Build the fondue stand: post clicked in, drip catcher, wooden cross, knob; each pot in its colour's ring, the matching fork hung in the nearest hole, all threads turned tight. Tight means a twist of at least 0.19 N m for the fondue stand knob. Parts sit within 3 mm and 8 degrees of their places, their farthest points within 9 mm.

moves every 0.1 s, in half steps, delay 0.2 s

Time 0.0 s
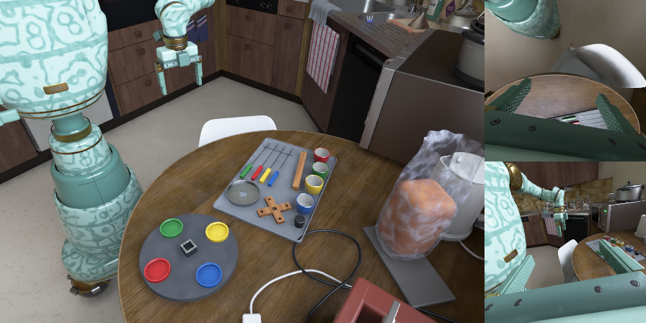C539 R383574387568506573573489433110e280574378 L454606472500600501583499556110e471545542

hold
B502500500
B506501499
B511503497
B516504496
R502500499 B520504495
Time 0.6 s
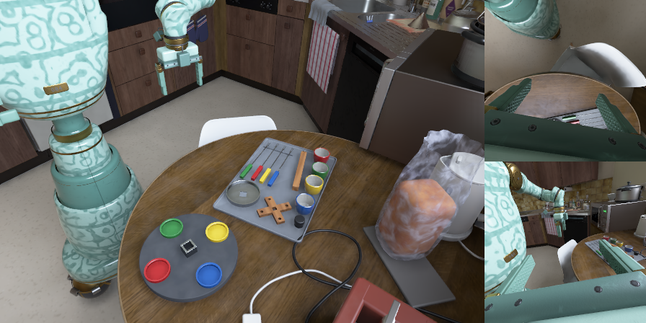C539 R384574386568506573573489433110e281574377 L455606471500600501583499556110e472545541

B524505495
B527506494
B529506493
B530506493
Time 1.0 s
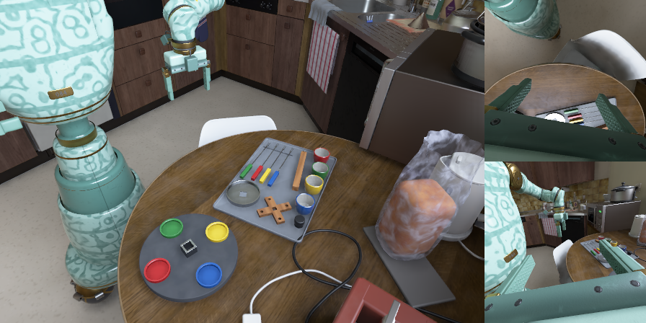C539 R390574379569506572572489432110e286574372 L462606462500600501584499555110e479545533

B529506494
L498498501 B527506494
B525506494
B522505495
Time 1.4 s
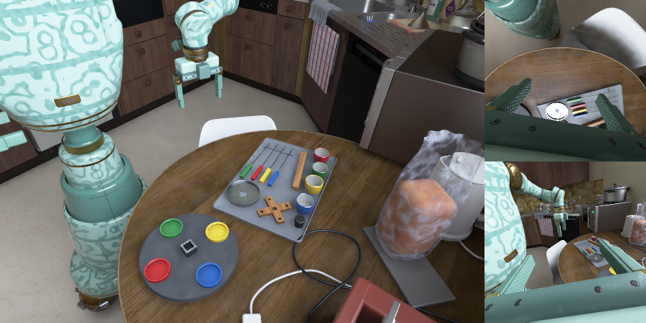C539 R397574369570506571571489430110e294574364 L470606452500600501585500553110e490545521

B518504496
B513503497
B508502498
hold
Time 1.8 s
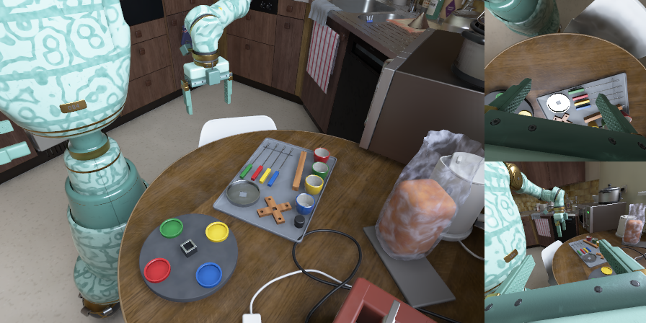C539 R403574361572506570570489429110e299574358 L478606442500600501586500552110e498545512

hold
hold
R500506500 L498506501e509484492
R502520499e499520498 L499520498e519474485
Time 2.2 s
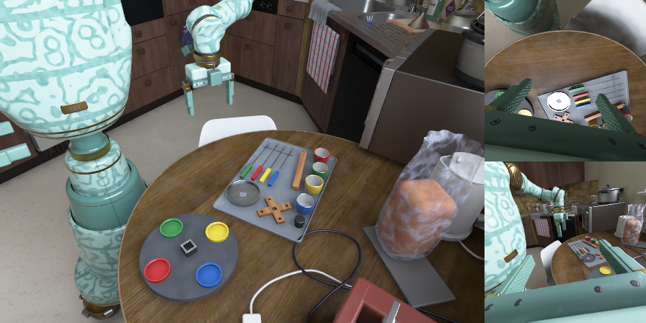C539 R403574361572506569570489429110e300574357 L479606441500600501586499551110e499545510

R502536499e498534497 L501534497e519488482
R500548500e498544497 L501548497501500502500e516508484
R498552501e499546498 L500558500502500503500e510534486
R500546500e499544498 L500552500504500502500e506542491
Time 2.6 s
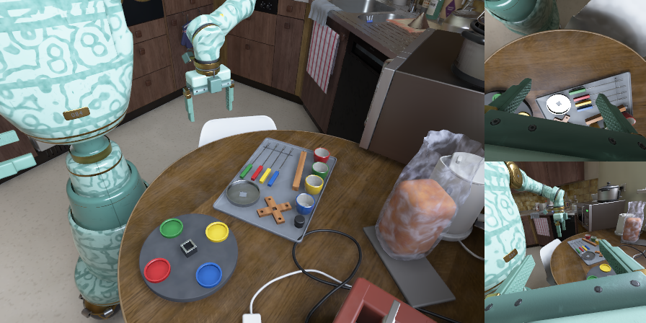C539 R404581360572506569570489429110e300578357 L479612441500600501586499552110e502542508

R500538500e499540496 L500544500e506540491
R498536501e497540495 L502542499503500501500e504538492
R498532501e497540495 L500540500504500502500e506536491
R500520500e497534492 L500528500e507520493
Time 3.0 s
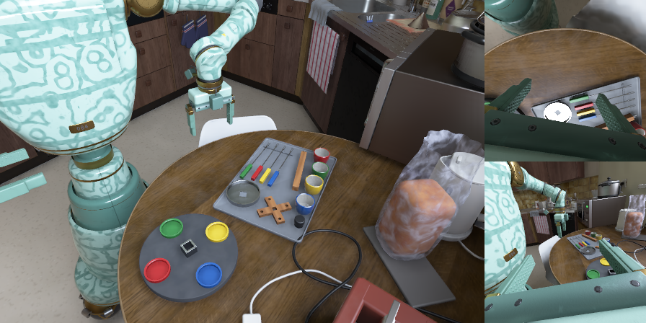C539 R404591360572507569570489429110e300588356 L479624441499600503586499552110e504550505

R500506500 Le506502498
hold
hold
hold
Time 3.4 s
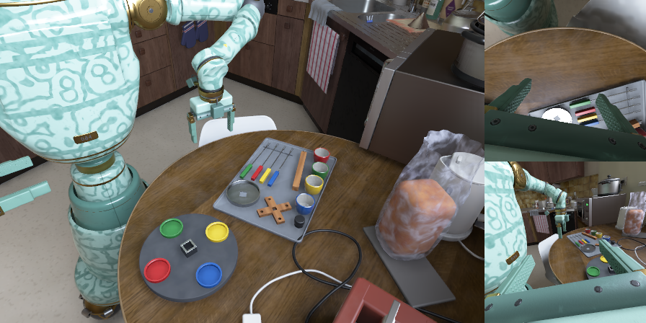C539 R404594360572506569570489429110e299595355 L479629441498600505586499552110e505555503

hold
L507504495500500500460
R498500501 L518508490498502501460
L538512484493508500460
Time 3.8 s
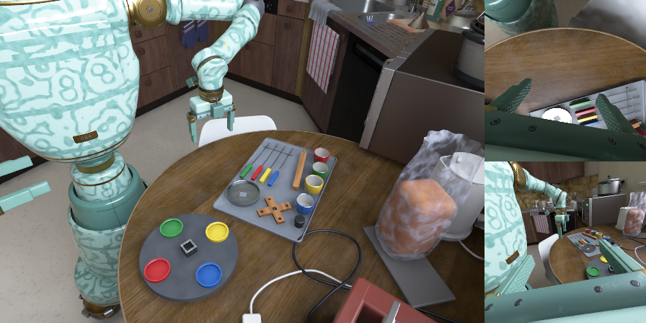C539 R404594360572506569570489429110e299594355 L479629441498600505586499552105e505555503

L551512480487514499460
L559508479482518498467
L563502482479522497500
L568498485476524497500
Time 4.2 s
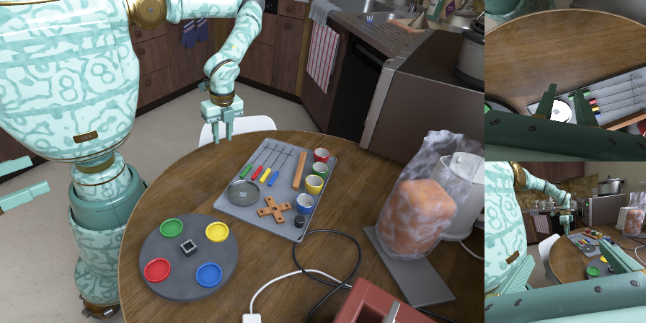C539 R403595360572506569570489429110e299594355 L488631437498600498589503545025e506552503

L571496488476524497500
L576496487476524497500
L579498488476524497500
L576500487476524497500
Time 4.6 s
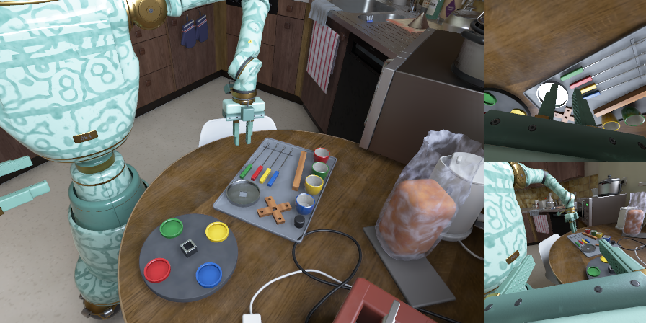C539 R403595360572506569570489429110e299594355 L504631434498598481596507527025e506536503

L573502487476526497500
L570506489476526497500
L570508489475524495500
L567510488475524495500
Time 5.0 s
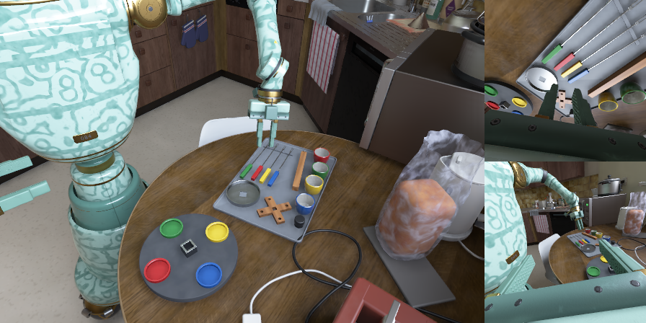C539 R403595360572506569570489429110e299594355 L519631431496594466599508511025e505534504

L564512488476526497500
L558516489476526497500
L552520491476524497500
L543528492478522496500
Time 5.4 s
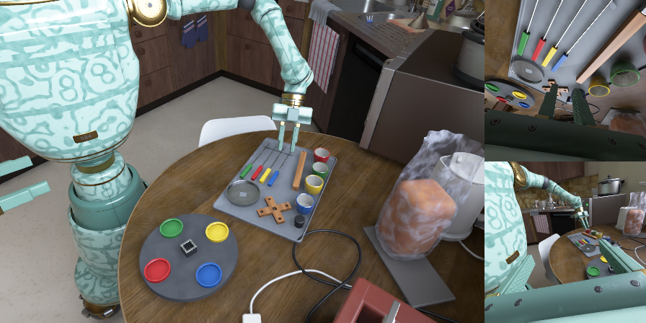C539 R403595360572506569570489429110e299594355 L536633428489585449599506488025e505545504

L533536492481520496500
L521534495488512496500
L509526499494504499500
L501514502499502498500
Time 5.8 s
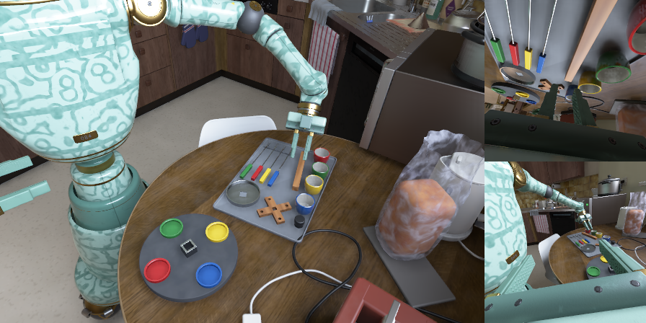C539 R403595360572507569570489429110e299594355 L545640427481576438596501471025e506561500

L500504500
hold
hold
hold
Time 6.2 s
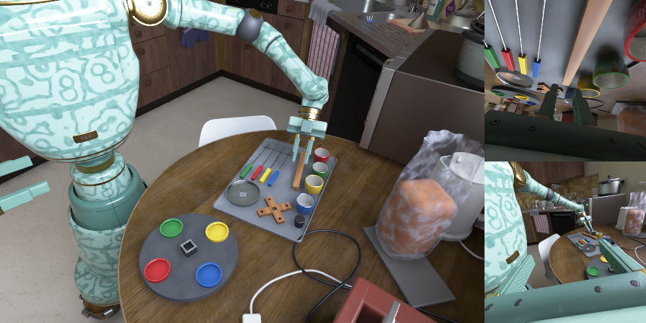C539 R403595360572506569570489429110e299594355 L546643426481576438595499470025e505566498

L501508502
L503520501500498500500
L503530498
L502538496497498499500
L502538496
